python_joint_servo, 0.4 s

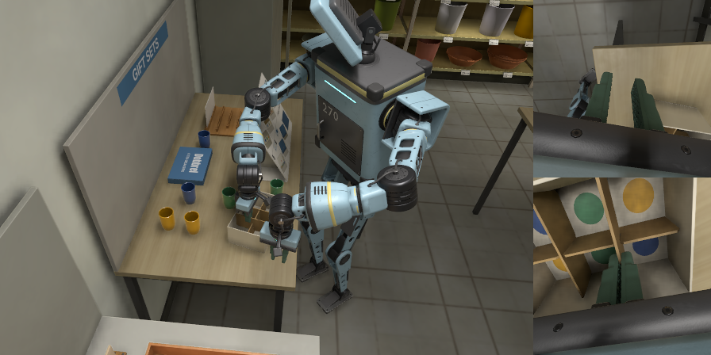R joints 90 -7 -103 52 -90 75 -69, 506 60 84, 0 0 -100, 78 63 0, 2. L joints 105 42 -112 80 98 -73 -105, 533 306 157, 0 0 -100, 63 -78 0, 24. Torso joints 511. Base. Camera 964 920 1162, -39 -63 -67, -86 51 2
right.servo_j([1.563, -0.124, -1.799, 0.904, -1.575, 1.305, -1.205])
right.gripper.move(0.002)
left.servo_j([1.838, 0.731, -1.961, 1.389, 1.712, -1.275, -1.841])
left.gripper.move(0.024)
torso.move(0.511)
base.move(0.000, 0.000, 0.000)

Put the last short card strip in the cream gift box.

right.servo_j([1.556, -0.129, -1.802, 0.894, -1.579, 1.300, -1.207])
right.gripper.move(0.000)
